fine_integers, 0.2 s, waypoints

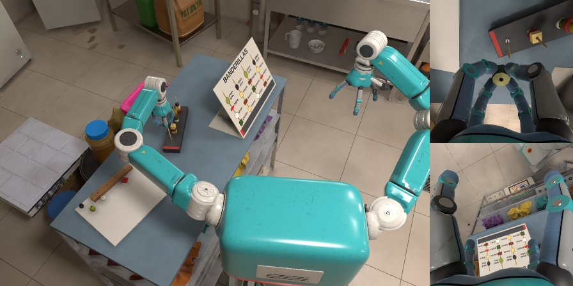R 440 -205 435, 0 0 -100, 0 100 0, 126, tips 0 -73 123, 72 0 123, 0 72 123, -72 0 123. L 489 515 189, 0 -1 -100, 89 45 0, 18, tips 0 15 123, 16 0 123, 0 -17 123, -16 0 123. Base. Camera -491 124 1313, 61 11 -78, 12 -99 -5
43980,-20523,43463,-14,-31403,-38,12610,0,-7258,12321,7239,0,12328,0,7238,12328,-7239,0,12327,48947,51525,18905,16407,26664,-125,1834,0,1513,12301,1551,0,12329,0,-1662,12290,-1622,0,12288,0,0,0

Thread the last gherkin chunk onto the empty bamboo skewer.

43921,-20509,43498,-6,-31403,-6,12610,0,-7253,12323,7235,0,12329,0,7235,12329,-7235,0,12329,50252,50947,19261,16312,26695,-1,428,0,449,11770,-107,0,11431,0,-104,11484,-52,0,11472,8,-4,9
